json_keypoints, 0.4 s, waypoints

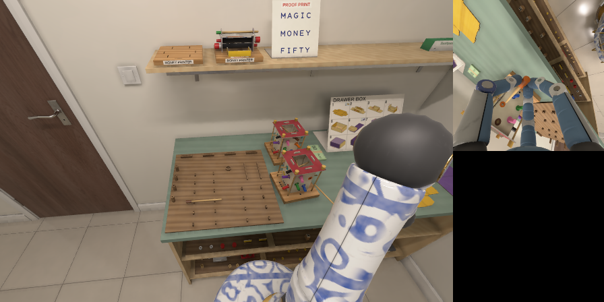R 370 -280 912, 47 -6 -88, -36 90 -25, 6, tips 0 -21 146, 6 3 146, -5 2 146. Base. Head -2 43. Camera 22 148 1563, 73 -2 -68, -3 -100 0
{"arm": {"points": [313.7, -273.0, 1017.4, 374.4, -291.6, 914.7, 365.0, -267.9, 908.3], "thumb": [0.0, -20.9, 146.3], "index": [6.2, 2.8, 145.9], "middle": [-5.2, 2.2, 145.8]}, "base": [0.0, 0.0, 0.000], "head": [-0.029, 0.753]}

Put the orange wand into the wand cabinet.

{"arm": {"points": [341.6, -262.9, 1017.9, 400.9, -279.7, 914.5, 394.1, -261.6, 909.5], "thumb": [0.0, -13.5, 143.4], "index": [-5.0, -2.3, 139.6], "middle": [4.9, -2.9, 139.6]}, "base": [0.2, 0.0, 0.000], "head": [-0.030, 0.753]}
